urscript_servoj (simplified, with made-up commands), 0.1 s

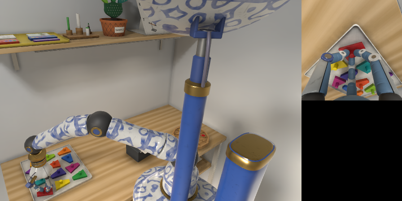R joints -47 64 -6 58 7 58 23, 496 425 34, -1 0 -100, 95 30 -1, 12, tips 0 -15 147, 12 7 147, -11 6 148. Torso joints 515. Base. Camera -323 517 856, 68 -59 -44, -64 -77 5
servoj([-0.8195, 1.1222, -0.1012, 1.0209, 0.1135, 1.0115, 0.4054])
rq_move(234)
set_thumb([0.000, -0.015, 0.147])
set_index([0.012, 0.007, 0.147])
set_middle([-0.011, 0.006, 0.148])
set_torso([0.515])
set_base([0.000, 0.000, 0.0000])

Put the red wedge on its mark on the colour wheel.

servoj([-0.8192, 1.0988, -0.1019, 1.0265, 0.1117, 1.0288, 0.4052])
rq_move(255)
set_thumb([0.000, -0.006, 0.142])
set_index([0.000, 0.000, 0.141])
set_middle([0.000, 0.000, 0.141])
